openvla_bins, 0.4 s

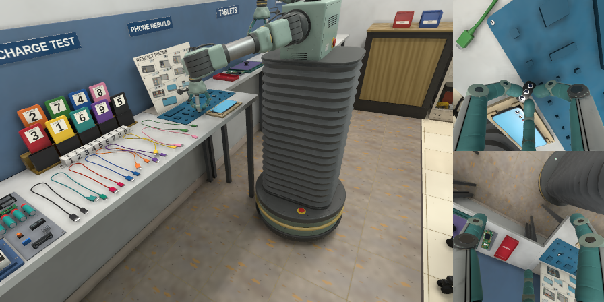R 211 -687 1456, 8 84 54, -54 49 -68, 142, tips 0 -82 147, 71 41 147, -71 41 147. L -132 -209 1236, 8 84 54, -87 -21 46, 19, tips 0 17 131, 16 -10 132, -14 -7 131. Base. Camera 1310, -8 -84 -54

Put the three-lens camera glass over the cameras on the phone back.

128 128 128 128 128 128 255 128 128 128 128 128 128 128 128 128 140 124 129 135 202 176 8 128 128 128 128 128 128 128 128 128 128 128 128
